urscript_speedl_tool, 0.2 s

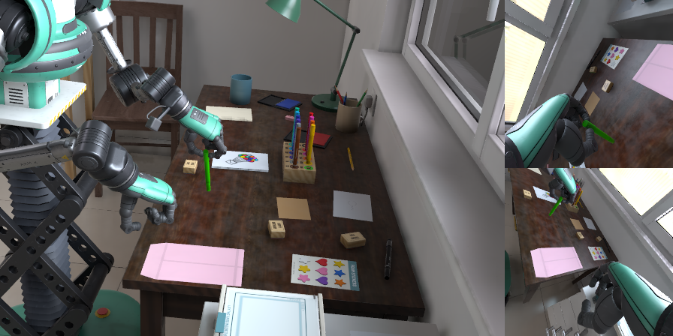R -144 580 888, 0 100 0, 80 0 60, 14, tips 18 26 107, 17 67 108, 7 44 74, -10 40 66, -21 39 60. L -62 609 1269, 9 94 33, -98 2 19, 3, tips 17 -32 106, 18 -58 108, 7 -43 73, -10 -41 64, -21 -40 58. Base. Camera 780, 3 44 90, 100 -8 0

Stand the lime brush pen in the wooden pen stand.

speedl(in_tool([0.000, 0.000, 0.000, 0.00, 0.00, 0.00]), a=5) # right
rq_move(217) # right
set_thumb([0.000, 0.000, 0.000]) # right
set_index([0.000, 0.000, 0.000]) # right
set_middle([0.000, 0.000, 0.000]) # right
set_ring([0.000, 0.000, 0.000]) # right
set_little([0.000, 0.000, 0.000]) # right
speedl(in_tool([-0.053, -0.007, -0.120, 0.01, 0.06, -0.01]), a=5) # left
rq_move(254) # left
set_thumb([0.005, -0.031, -0.020]) # left
set_index([0.010, 0.031, -0.020]) # left
set_middle([0.000, 0.000, -0.010]) # left
set_ring([0.000, 0.000, -0.015]) # left
set_little([0.004, 0.000, -0.010]) # left
set_base([0.000, 0.000, 0.00])
